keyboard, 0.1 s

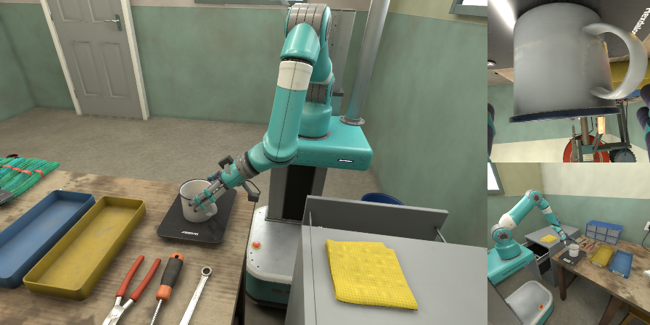R -93 416 542, -77 62 11, -18 -5 -98, 106, tips 0 -64 122, 10 59 124, -10 59 124. Camera 512, 1 52 85, 100 -2 0

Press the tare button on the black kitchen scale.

> d2 r13 w10 i1 l3
